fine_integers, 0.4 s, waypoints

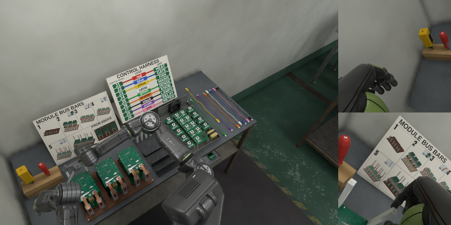R 608 -185 214, 5 -2 -100, 79 -61 5, 11, tips 15 28 124, 15 65 125, 7 43 71, -10 39 64, -22 40 57. L 539 79 381, 0 0 -100, -99 -14 0, 65, tips 15 -6 124, 21 -87 125, 4 -87 125, -13 -87 122, -28 -90 109. Base. Camera 92 278 1339, 13 -62 -78, -96 -27 5
60777,-18473,21365,27890,13668,579,1070,1492,2849,12406,1508,6523,12488,663,4316,7111,-974,3916,6424,-2178,3964,5734,53853,7950,38056,23719,-20593,-25,6541,1536,-647,12409,2129,-8680,12527,399,-8697,12516,-1292,-8696,12192,-2762,-8952,10913,0,0,0

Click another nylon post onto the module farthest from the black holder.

60805,-18504,22084,27949,13642,559,1135,1477,2863,12405,1583,6516,12494,638,4311,7347,-974,3978,6556,-2084,3860,5986,53840,7928,38065,23720,-20594,-29,6667,1550,-631,12382,2135,-8767,12492,373,-8715,12512,-1289,-8714,12193,-2705,-8938,10896,-4,12,4
